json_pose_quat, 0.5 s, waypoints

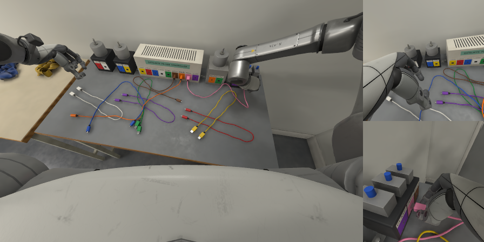R 619 -363 868, 48 -9 -87, -19 -98 0, 5, tips 16 35 134, 18 64 135, 7 48 67, -11 47 60. L 529 396 1047, 9 -33 -94, -96 -26 0, 13, tips 16 -30 122, 18 -72 123, 7 -47 80, -11 -43 71. Base. Head 0 62. Camera 119 1 1391, 47 0 -88, 0 -100 0
{"right": {"position": [0.619, -0.363, 0.868], "rotation": [0.025, 0.964, -0.093, 0.249], "gripper": 0.005, "thumb": [0.016, 0.035, 0.134], "index": [0.018, 0.064, 0.135], "middle": [0.007, 0.048, 0.067], "ring": [-0.011, 0.047, 0.060]}, "left": {"position": [0.529, 0.396, 1.047], "rotation": [0.106, 0.782, -0.598, 0.138], "gripper": 0.013, "thumb": [0.016, -0.030, 0.122], "index": [0.018, -0.072, 0.123], "middle": [0.007, -0.047, 0.080], "ring": [-0.011, -0.043, 0.071]}, "base": [0.000, 0.000, 0.000], "head": [-0.001, 1.081]}

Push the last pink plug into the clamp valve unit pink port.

{"right": {"position": [0.629, -0.364, 0.870], "rotation": [0.025, 0.964, -0.093, 0.250], "gripper": 0.000, "thumb": [0.021, 0.078, 0.111], "index": [0.026, 0.023, 0.108], "middle": [0.007, 0.048, 0.068]}, "left": {"position": [0.529, 0.397, 1.047], "rotation": [0.107, 0.783, -0.597, 0.138], "gripper": 0.014, "index": [0.017, -0.072, 0.123]}, "base": [0.000, 0.000, 0.001]}
